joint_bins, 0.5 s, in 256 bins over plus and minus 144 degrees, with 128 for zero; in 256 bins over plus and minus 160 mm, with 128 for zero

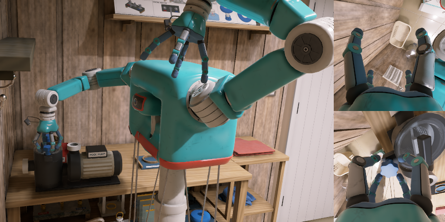R joints 44 70 -55 108 77 -82 -151, 408 -365 206, -1 0 -100, -96 -28 1, 55, tips 0 -34 123, 33 0 123, 0 34 123, -34 0 123. L joints 47 124 25 131 -38 105 -62, 176 329 633, 40 14 -91, -43 -84 -32, 126, tips 0 73 123, 73 0 123, 0 -73 123, -73 0 123. Torso joints 657. Base. Camera 485 1003 709, -39 -89 -23, -92 39 6

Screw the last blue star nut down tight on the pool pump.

128 128 128 128 128 128 128 39 128 146 125 107 128 123 128 107 123 147 128 123 128 128 128 128 128 128 128 255 128 128 128 128 128 128 128 128 128 128 128 128 128 128 128 128
